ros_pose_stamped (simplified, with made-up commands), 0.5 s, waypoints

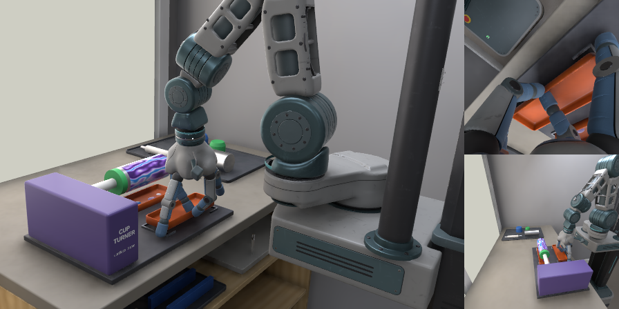R 359 145 45, 2 -14 -99, 100 0 2, 0, tips 0 -7 156, 103 0 153, 0 8 156, -97 0 156. Base. Camera -205 884 467, 51 -80 -30, -83 -55 6
pose: {position: {x: 0.3586, y: 0.1450, z: 0.0450}, orientation: {x: 0.706, y: 0.705, z: -0.040, w: 0.056}}
gripper: {position: 0.0000}
thumb: {thumb_x: 0.0000, thumb_y: -0.0068, thumb_z: 0.1556}
index: {index_x: 0.1032, index_y: 0.0000, index_z: 0.1534}
middle: {middle_x: 0.0000, middle_y: 0.0077, middle_z: 0.1558}
ring: {ring_x: -0.0971, ring_y: 0.0000, ring_z: 0.1557}
base: {forward: 0.0000, left: 0.0000, turn_left: 0.000}

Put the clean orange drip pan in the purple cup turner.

pose: {position: {x: 0.3589, y: 0.1442, z: 0.0342}, orientation: {x: 0.705, y: 0.706, z: -0.036, w: 0.060}}
thumb: {thumb_x: 0.0000, thumb_y: 0.0233, thumb_z: 0.1311}
index: {index_x: 0.1010, index_y: 0.0000, index_z: 0.1548}
middle: {middle_x: 0.0000, middle_y: -0.0362, middle_z: 0.1098}
ring: {ring_x: -0.0975, ring_y: 0.0000, ring_z: 0.1555}
